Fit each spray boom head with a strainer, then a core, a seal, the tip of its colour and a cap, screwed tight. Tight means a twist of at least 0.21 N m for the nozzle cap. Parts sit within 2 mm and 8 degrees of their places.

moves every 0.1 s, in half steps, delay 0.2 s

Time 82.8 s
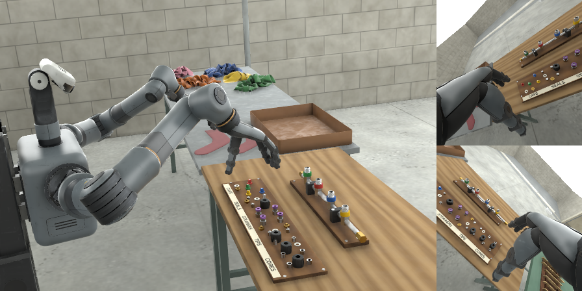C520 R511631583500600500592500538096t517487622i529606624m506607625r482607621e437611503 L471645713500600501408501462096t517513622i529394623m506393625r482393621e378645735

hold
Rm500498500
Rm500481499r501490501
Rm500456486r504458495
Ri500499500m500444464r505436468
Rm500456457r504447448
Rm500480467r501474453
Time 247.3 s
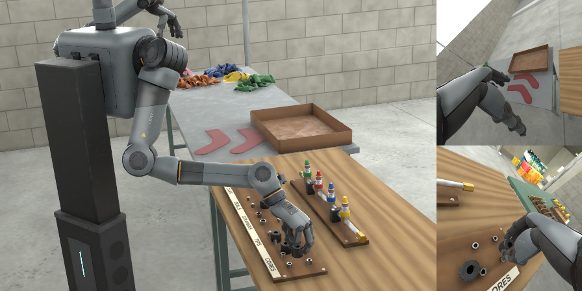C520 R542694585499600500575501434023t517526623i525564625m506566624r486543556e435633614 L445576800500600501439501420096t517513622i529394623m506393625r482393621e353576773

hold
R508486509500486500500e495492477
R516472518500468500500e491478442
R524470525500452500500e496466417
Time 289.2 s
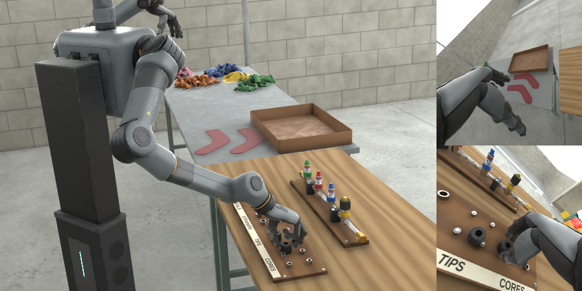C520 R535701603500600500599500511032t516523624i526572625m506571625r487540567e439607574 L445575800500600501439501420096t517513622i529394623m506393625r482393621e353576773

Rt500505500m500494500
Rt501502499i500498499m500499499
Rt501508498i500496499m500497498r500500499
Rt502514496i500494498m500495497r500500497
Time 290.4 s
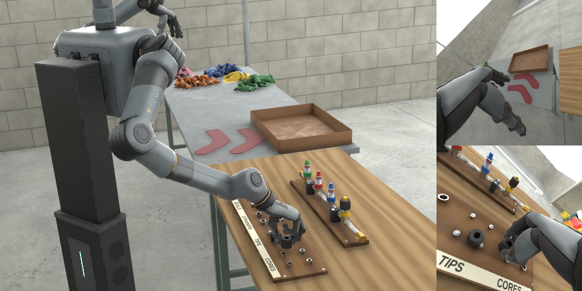C520 R535696604500600500599500510022t517527623i525567625m506566625r487540561e439605572 L445575800500600501439501420096t517513622i529394623m506393625r482393621e353576773

hold
Rr500501499
hold
hold
Rr500501499e485518517
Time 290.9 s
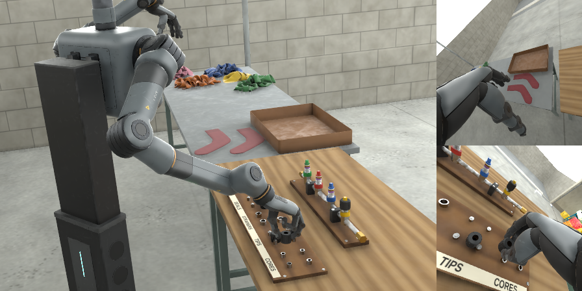C520 R535693604500600500599500510022t517527623i525566625m506566625r487540558e439602570 L445575800500600501439501420096t517513622i529394623m506393625r482393621e353576773

Re468538538
Re461546550
Rr500501499e464548555
R500500500e467548560
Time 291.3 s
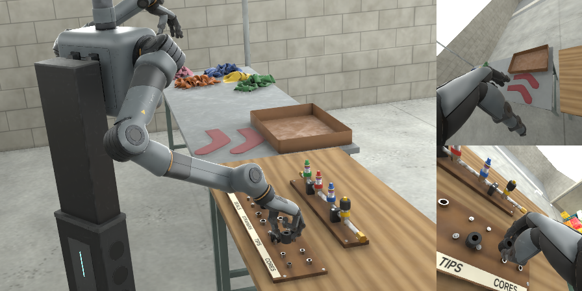C520 R535694603500600500599500511022t517527623i525566625m506566625r487542557e435606574 L445575800500600501439501420096t517513622i529394623m506393625r482393621e353576773

Re472548566
Re476546573
Re481544577
Re489536564
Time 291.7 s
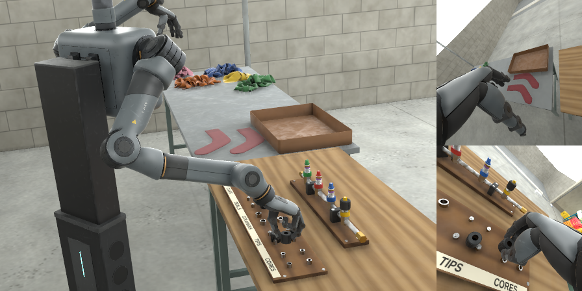C520 R535694604500600500599499510022t517527623i525566625m506566625r486542556e428616587 L445575800500600501439501420096t517513622i529394623m506393625r482393621e353577773

hold
hold
hold
R509484511500486500500e513484465
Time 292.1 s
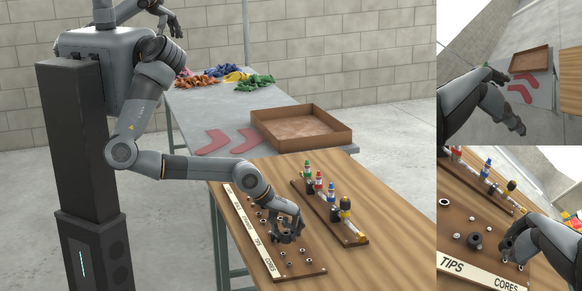C520 R535694604500600500599500511022t517527623i525566625m506566625r486542556e425623599 L445576800500600501439501420096t517513622i529394623m506393625r482393621e353577773

R520470523500468500500e530466425
R529468536500452500500e554454403
R535472546500440500500e574456409
R540476550501434502500e592456418
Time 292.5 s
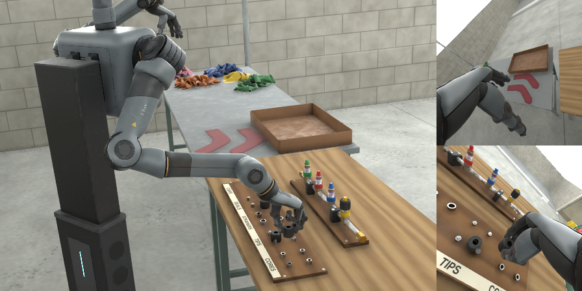C520 R538689607501600500596499527022t517527623i525566625m506566625r486542556e428620592 L445575800500600501439501420096t517513622i529394623m506393625r482393621e353576773

R541478552501432502500e607454430
R543478551500432500500e614452444
R543478551500432500500e616460465
R541478552501432502500e614472488
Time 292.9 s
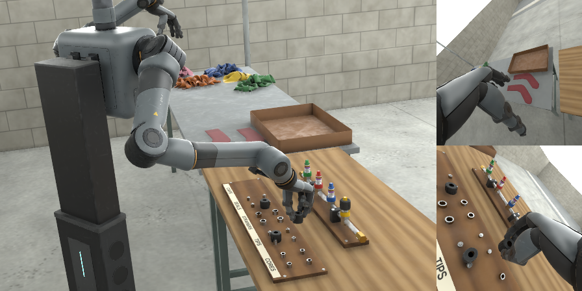C520 R547684618500600500572500570022t517527623i525566625m506566625r486542556e447610574 L445575800500600501439501420096t517513622i529394623m506393625r482393621e353576773

R541478552501432502500
R543478551500432500500
R543478551500434500500
R541476552501434502500
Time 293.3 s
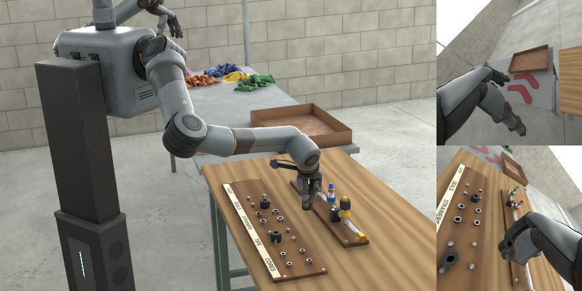C520 R555680629500600499527500596022t517527623i525566625m506566625r486542556e472603570 L445575800500600501439501420096t517513622i529394623m506393625r482393621e353576773

R541478552501434502500
R541478552500432500500
R540478550500432500500
R540480550498434501500
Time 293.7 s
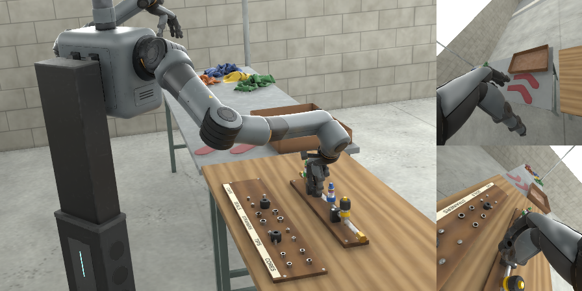C520 R565675641500600500476500597022t517527623i525566625m506566625r486542556e494603580 L445575800500600501439501420096t517513622i529394623m506393625r482393621e353576773

R540482550498436501500
R536486544500444500500e568486589
R529492536500452500500
R521500525499466498500
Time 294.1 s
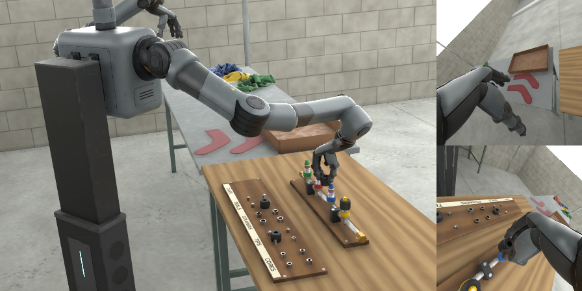C520 R573671652500600500432500573022t517527623i525566625m506566625r486542556e514603599 L445575800500600501439501420096t517513622i529394623m506393625r482393621e353576773

R512504518499480498500
R504504507500490500500
hold
R500500500
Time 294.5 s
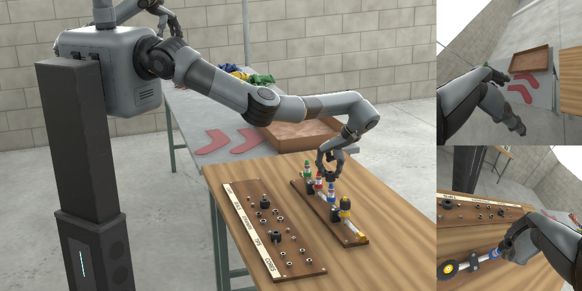C520 R577671657500600500417500556022t517527623i525566625m506566625r486542556e522601613 L445576800500600501439501420096t517513622i529394623m506393625r482393621e353576773

hold
hold
Rt500514496i499491497
hold
hold
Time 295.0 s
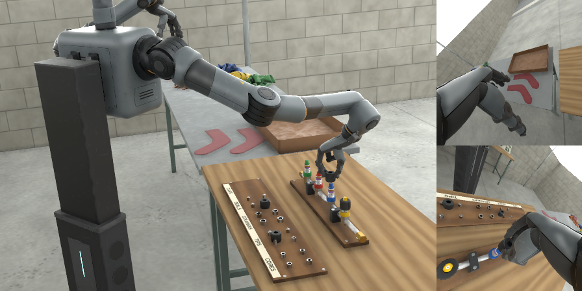C520 R577672657500600500417500556022t517527623i525566625m506566625r486542556e522601614 L445575800500600501439501420096t517513622i529394623m506393625r482393621e353576773

R504508499503500501500
R504516499505500504500
R503518501
R503520501
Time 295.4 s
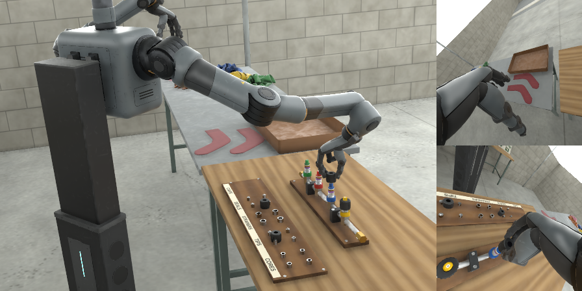C520 R578673657499600501417499556022t515526623i525566624m506566625r486542556e522601615 L445575800500600501439501420096t517513622i529394623m506393625r482393621e353576773

R500526500t502515497m500492497
R497530499
R500528500
R500526500
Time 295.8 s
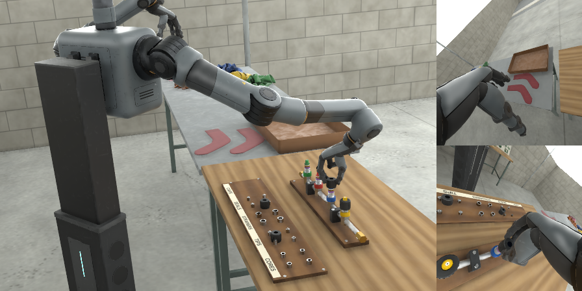C520 R578678657498600502417497556023t515526623i525565624m506565625r486542556e523602620 L445576800500600501439501420096t517513622i529394623m506393625r482393621e353576773

R500516500
hold
hold
hold
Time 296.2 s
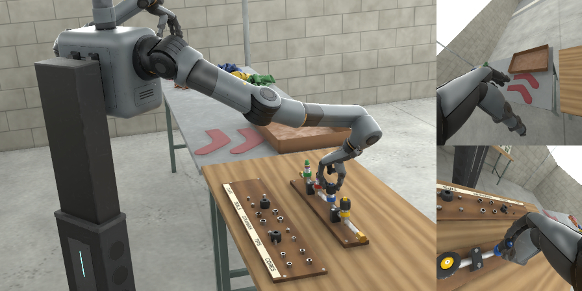C520 R578682657498600502417497556022t516527624i525566624m506565625r486542556e523603624 L445575800500600501439501420096t517513622i529394623m506393625r482393621e353576773

hold
R500502500500544500500t503519494i499490497m500490496
R500502500497588499500t503520494i499489497
R501500497497606499500t503521494
R502502499500608500500e435510390
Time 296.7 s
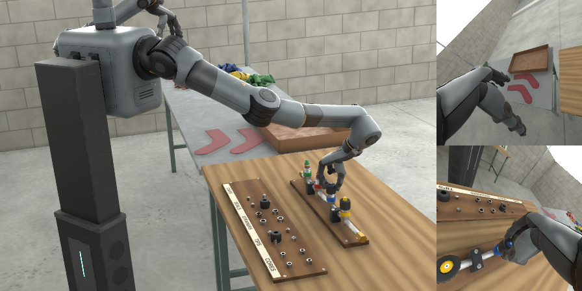C520 R578683658498600501425498566022t516526624i525566624m506565624r486542556e521605619 L445576800500600501440501420096t517513622i529394623m506393625r482393621e353576773

R502502499500606500500
R500502500499604498500
R501502502499600498500e429522446
R500502500500594500500e426542472
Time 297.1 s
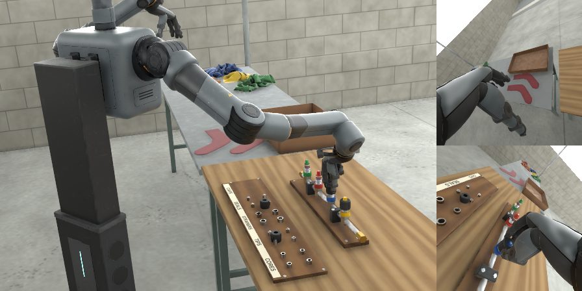C520 R578682657499600500495500600022t516527623i525566625m506565624r486542556e508607596 L445575800500600501439501420096t517513622i529394623m506393625r482393621e353576773

R500502500502592499500
R499502503501592497500e426570522
R499502503499596498500
R499502503499602498500
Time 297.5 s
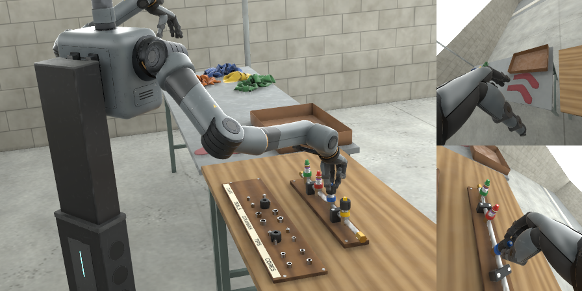C520 R578682658498600500562501578022t517527624i525566625m506565624r486542556e493614588 L445575800500600501439501420096t517513622i529394623m506393625r482393621e353577773

R499502503497608499500
R499502503497610499500
R498502501497608499500
R498502501499608498500e512522609
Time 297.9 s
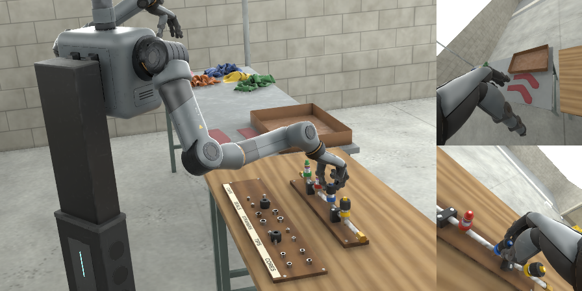C520 R578682658499600501599501514022t516527624i525566625m506565624r486542556e479632604 L445575800500600501439501420096t517513622i529394623m506393625r482393621e353576773

R500502500497610499500
R498502501497610499500e547494601
R500502500497608499500
R500500500500608500500
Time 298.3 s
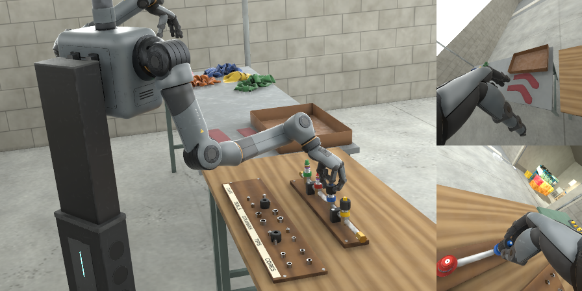C520 R578683658499600501578501437022t516527624i525566625m506565624r486542556e480637628 L445575800500600501439501420096t517513622i529394623m506393625r482393621e353576773

R500500500500608500500
R502500499498606501500
R500500500498592501500t501514497i500493498m500494498
R500498500498552501500t501503500i500498500m500499500
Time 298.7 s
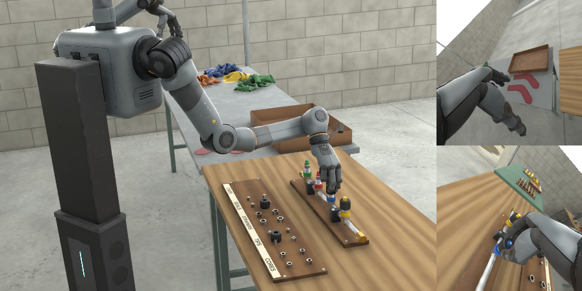C520 R578683658500600501507501400022t516527624i525566625m506565624r486542556e493631649 L445576800500600501439501420096t517513622i529394623m506393625r482393621e353576773

Rt500499500i500501500m500501500
Rt501499500i500502500m500501500
R498500501t501499500i500502500m500502500
Rt501498500i500503500m500502500
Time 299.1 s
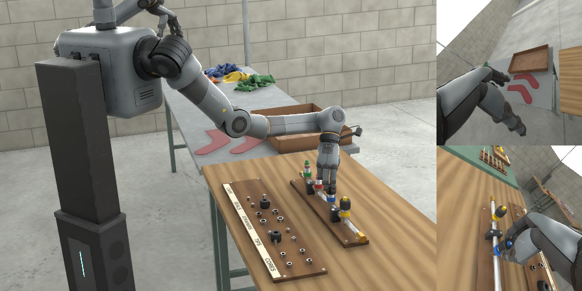C520 R578683657499600500465500406024t516525624i525566625m506566625r486542556e502623657 L445576800500600501439501420096t517513622i529394623m506393625r482393621e353576773

Rt500494500i501507500m500507500r500499503
Ri501507500m500507500r500499505
Ri500504500r500500506
Rt501499500r500499506
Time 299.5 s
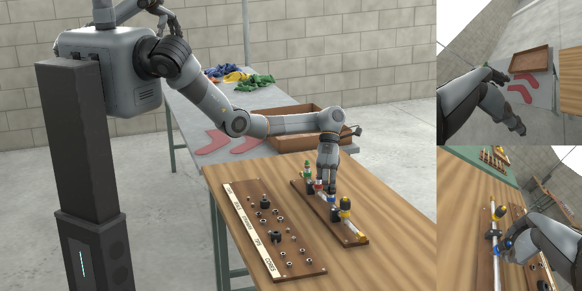C520 R578683658500600500465500406030t516523624i526570625m506569625r486542557e502623657 L445575800500600501439501420096t517513622i529394623m506393625r482393621e353576773

Rr500499505
Rr500499504
hold
hold
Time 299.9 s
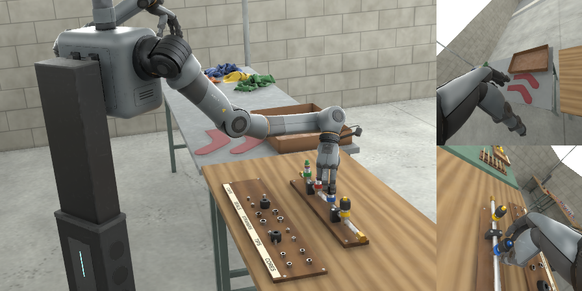C520 R578683658499600500465500406039t517519624i526575625m506574625r487541564e502623657 L445575800500600501439501420096t517513622i529394623m506393625r482393621e353576773

R502500499500456500500
R502500499500412500500
R496500501500396500500
R496498501500394500500
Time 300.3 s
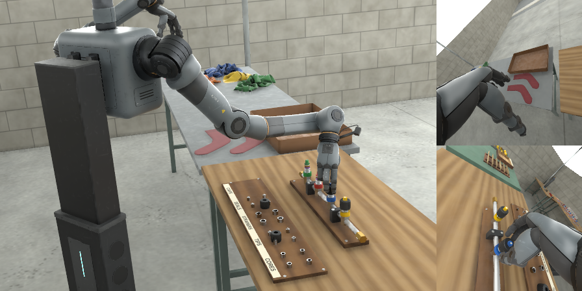C520 R579683658500600500478500402039t517519624i526574625m506574625r487541566e499626655 L445576800500600501439501420096t517513622i529394623m506393625r482393621e353576773

R496500501501394502500
R498502501501394502500e445522397
R500502500500392500500
R500500500503392501500
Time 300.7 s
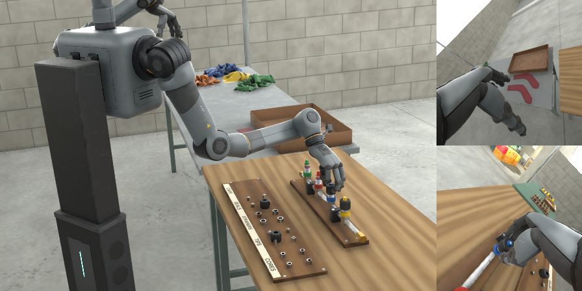C520 R578682658499600500555500416039t517519624i526574625m506575625r487541566e484636638 L445575800500600501439501420096t517513622i529394623m506393625r482393621e353576773

R500498500503394501500e484482388
R500498500503394501500
R501500497501392502500
R502500499503394501500
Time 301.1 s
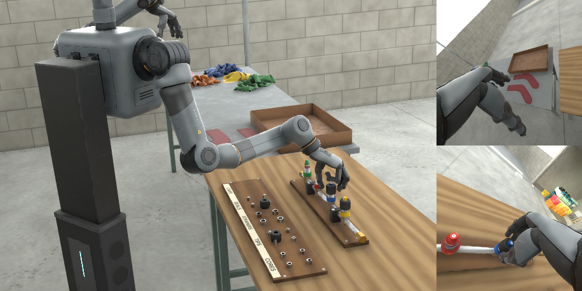C520 R578682658500600499599500483039t517519624i526574625m506575625r487541566e477636614 L445576800500600501439501420096t517513622i529394623m506393625r482393621e353576773

R502498499503400501500
R503496498503404501500
R503498498502408503500
R504498495501412504500e578430492
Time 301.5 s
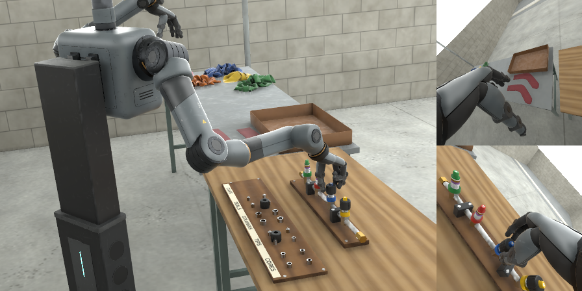C520 R577683658501600499581500559039t517519624i526574625m506575625r487541566e486622593 L445575800500600501439501420096t517513622i529394623m506393625r482393621e353577773

R505496497501410502500
R504494499501404502500
R503492501502400503500t500505500i500496500m500496500
R503494501502396503500t500506500i499495500m500495500
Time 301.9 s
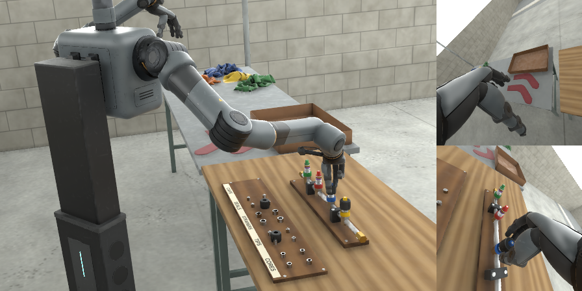C520 R577683657501600498523501597039t517519624i526574625m506575625r487541566e502608590 L445575800500600501439501420096t517513622i529394623m506393625r482393621e353576773

R503494501502394503500t500506500i499495500m500495500
R503494501499396503500t500506500i499494500m500495500
R501494502499412503500t500505500i499494500m500495500
R501494502499452503500t499500500i499494500m500495500
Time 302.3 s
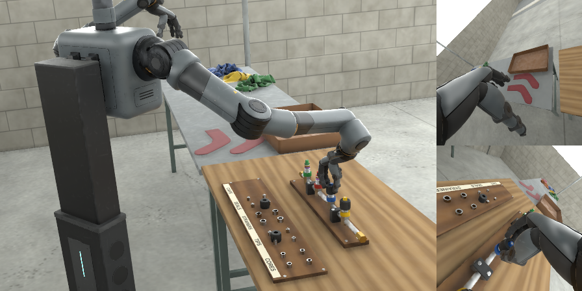C520 R577683657501600500447500585029t517524624i526570625m506570625r487541566e516606607 L445575800500600501439501420096t517513622i529394623m506393625r482393621e353576773

Rt499503499i500498499m500499499
R500496500500504500500t500512497i500495498m500497498r500500499
R501496497500506500500t501520494i499492497m500494497r500500497
R500496500500504500500t502524493i499490497m500491497
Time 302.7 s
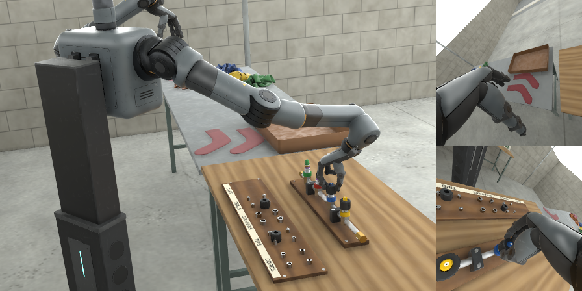C520 R578683658500600500418500557025t517524624i525566625m506566625r487541566e522604620 L445576800500600501439501420096t517513622i529394623m506393625r482393621e353576773

Rr500500497
Ri499489497r500500497
hold
R498496501500512500500r500500497
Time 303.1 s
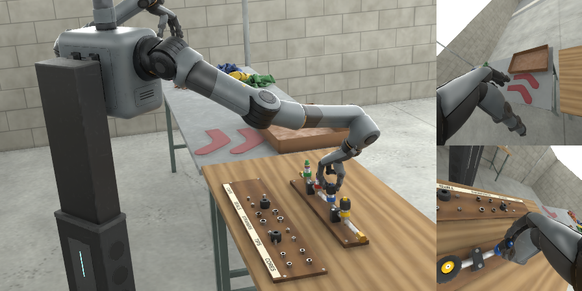C520 R578683657500600500420500559022t517527624i525566624m506566624r487541563e522604619 L445575800500600501439501420096t517513622i529394623m506393625r482393621e353576773

R500498500500552500500
R500498500499588498500i499490497r500501497
R498498501499602498500
R501498502502604499500
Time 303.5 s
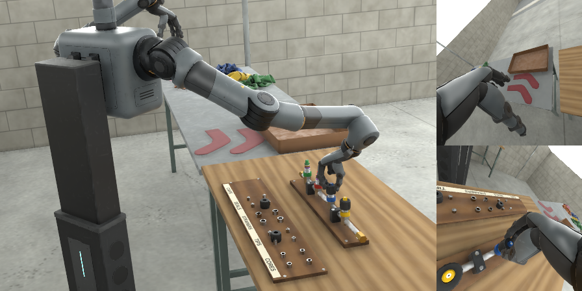C520 R578683657500600500431500573022t517527624i525566625m506566624r487541560e520605614 L445576800500600501439500420096t517513622i529394623m506393625r482393621e353576773

R501498502502604499500t504521493r500501498e437498415
R501500502499602498500e438500431
R501500502499598498500e432528458
R501500502501594497500e427550483
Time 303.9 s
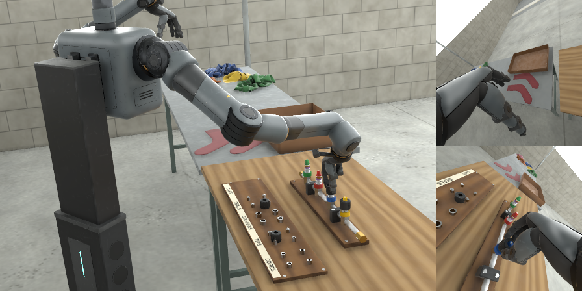C520 R577683657500600499503501600022t516527624i525566625m506566624r487542558e506607593 L445575800500600501439501420096t517513622i529394623m506393625r482393621e353576773

R501500502502592496500 L502500499
R501500502501592497500
R501500502500596500500
R501500502499602498500
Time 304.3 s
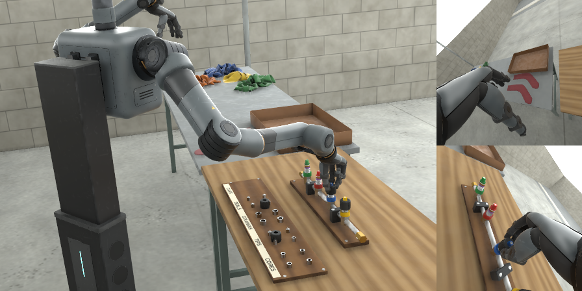C520 R578683658500600500568500573022t518527624i525566625m506566624r486542556e491616589 L445575800500600501440501420096t517513622i529394623m506393625r482393621e353576773

R501500502499606498500
R501500502497608499500
R502500499497608499500
R502500499498608501500
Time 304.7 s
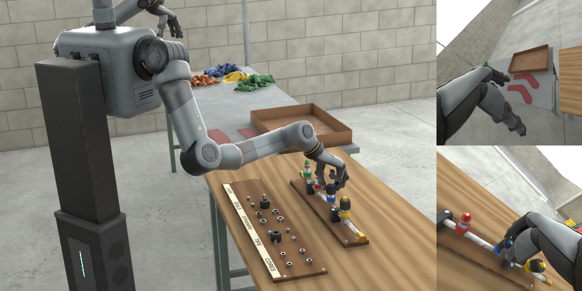C520 R578683658500600501600500506022t518527624i525566625m506566624r486542556e478633606 L445576800500600501439501420096t517513622i529394623m506393625r482393621e353576773

R502500499498606501500e541502602
R502500499498606501500
R501498497498608501500e562476595
R502498496498608501500
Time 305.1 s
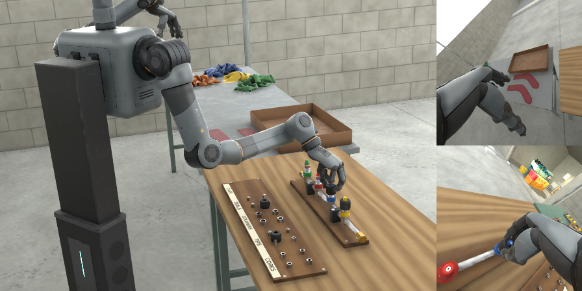C520 R578683658500600501573501431022t518527624i525566625m506566624r486542556e481637630 L445576800500600501440501420096t517513622i529394623m506393625r482393621e353576773

R503498498498604501500
R502498499498602501500
R500496500498578501500t501511498i500495499m500496499
R500496500499536503500t501500500i500499500m500499500 L501498497
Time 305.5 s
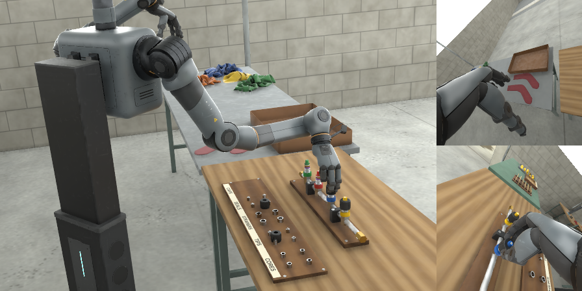C520 R578683658500600501500501400022t517527623i525565624m506565624r486542556e494630650 L445576800500600501440501420096t517513622i529394623m506393625r482393621e353576773

Rt500499500i500501500m500501500
Rt501498500i500502500m500501500
Rt501499500i500502500m500502500 L496500501
Rt501498500i500503500m500503500 L498500501
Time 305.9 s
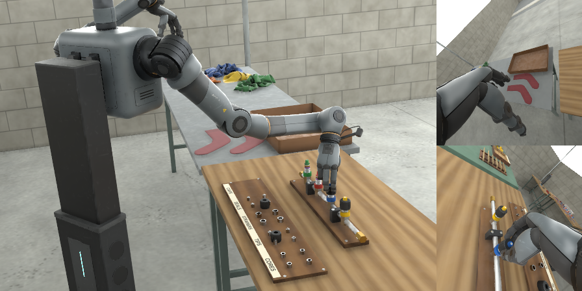C520 R578683657499600500465500406025t516525624i525566625m506566625r486542556e502623657 L445576800500600501439501420096t517513622i529394623m506393625r482393621e353576773

R501502502500500500500t500494500i501507500m500507500r500499504
R500502500t500495500r500498506
Rr500498508
Rt500499500
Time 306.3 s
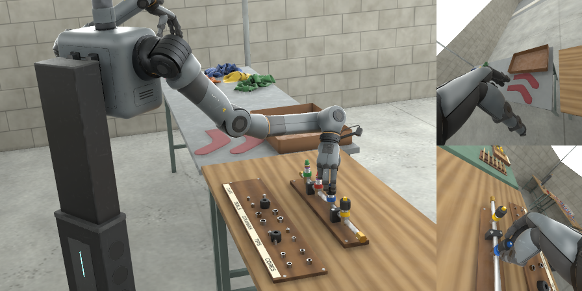C520 R578683657499600500465500406031t517522624i526570625m506570625r487542557e503623657 L445576800500600501439501420096t517513622i529394623m506393625r482393621e353576773

Rr500500504
hold
Rr500500502
hold
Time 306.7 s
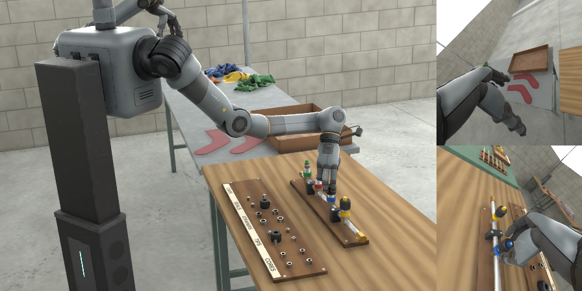C520 R578683657499600500465500406039t517519624i526574625m506574625r487540565e502623657 L445575800500600501439501420096t517513622i529394623m506393625r482393621e353576773

hold
R500500500500456500500
R500500500500412500500
R496500501500396500500
R496498501500394500500
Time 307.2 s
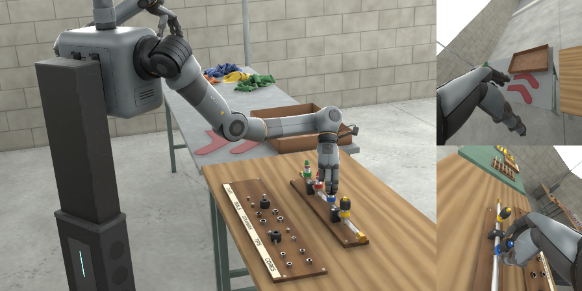C520 R579683658499600500488500401039t517518624i526574625m506574625r487540567e500625655 L445576800500600501439500420096t517513622i529394623m506393625r482393621e353576773

R497500499500394500500e438534397
R498502501500392500500
R498502501501392502500
R500502500501394502500e468494389
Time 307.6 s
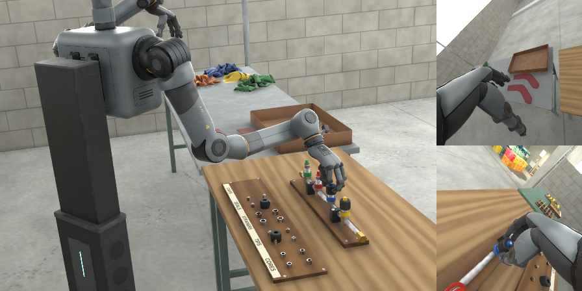C520 R578683658500600499563500423039t517518624i526574625m506574625r487540567e485636637 L445575800500600501439501420096t517513622i529394623m506393625r482393621e353576773

R500500500503394501500
R499498498503392501500
R502498499503392501500e525446388
R502498499503394501500
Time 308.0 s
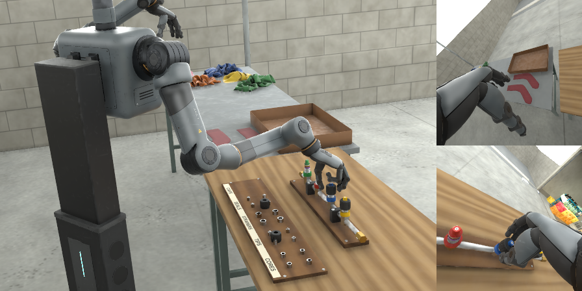C520 R578683658499600499600500493039t517518624i526574625m506574625r487540567e478635613 L445576800500600501439501420096t517513622i529394623m506393625r482393621e353576773

R503498498501402502500
R503498498501408502500
R503498498502412503500
R504498495502416503500e571432492
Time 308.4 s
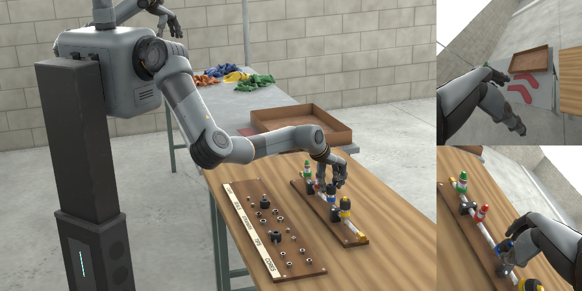C520 R577683658500600498575501566039t517518624i526574625m506574625r487540567e487621592 L445575800500600501439501420096t517513622i529394623m506393625r482393621e353576773

R505494497501414502500
R503494498501408502500
R504494499502400503500t500504500i500497500m500497500
R503494501502396503500t500506500i500495500m500494500
